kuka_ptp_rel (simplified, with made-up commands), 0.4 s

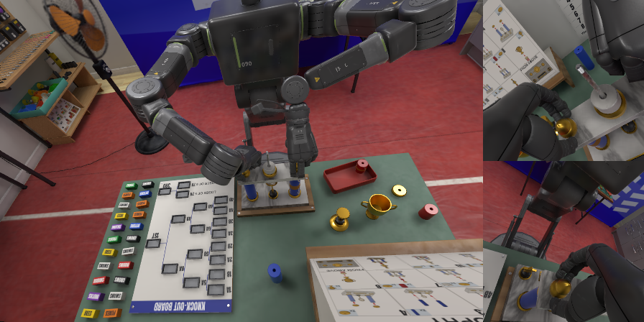R joints 94 16 -99 64 130 -100 -113, 448 -69 1065, 0 0 -100, -95 32 0, 29, tips 15 25 124, 23 68 125, 6 70 126, -10 43 56, -22 42 51. L joints 109 31 -113 119 59 -72 98, 447 81 1065, -1 0 -100, -100 -3 0, 29, tips 15 -25 125, 24 -68 125, 5 -68 125, -10 -42 56, -22 -42 51. Torso joints 390. Base. Camera 828 28 1641, -59 -15 -80, -1 98 -18

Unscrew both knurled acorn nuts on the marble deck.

R: PTP_REL {A1 0.83, A2 12.65, A3 -0.61, A4 15.45, A5 0.70, A6 24.96, A7 32.97}
R: GRIP(31.3)
R: SET_ring({ring_x 0.4, ring_y -1.5, ring_z 3.3})
R: SET_little({little_x -0.4, little_y -2.0, little_z 4.1})
L: PTP_REL {A1 2.20, A2 8.31, A3 -4.87, A4 -3.92, A5 13.82, A6 28.80, A7 -49.86}
L: GRIP(31.5)
SET_torso({t1 1.6})
